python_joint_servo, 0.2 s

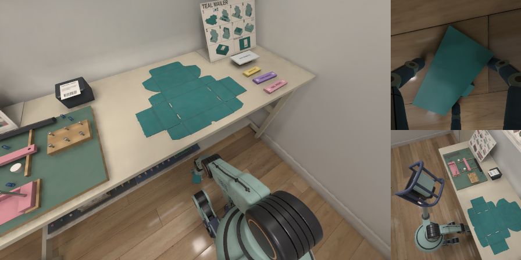R joints 0 116 34 0 17 125, 386 -3 16, 0 0 -100, -57 -82 0, 116, tips 0 -66 146, 57 33 147, -57 33 147. Torso joints 13. Base. Head -26 56. Camera 88 179 1247, 51 -25 -83, -44 -90 0
arm.servo_j([0.004, 2.019, 0.587, -0.004, 0.291, 2.178])
arm.gripper.move(0.116)
arm.move_thumb(0.000, -0.066, 0.146)
arm.move_index(0.057, 0.033, 0.147)
arm.move_middle(-0.057, 0.033, 0.147)
torso.move(0.013)
base.move(0.000, 0.000, 0.000)
head.move(-0.453, 0.974)

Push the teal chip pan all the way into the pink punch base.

arm.servo_j([0.004, 2.019, 0.587, -0.004, 0.290, 2.178])
arm.gripper.move(0.108)
arm.move_thumb(0.000, -0.052, 0.148)
arm.move_middle(-0.058, 0.034, 0.147)
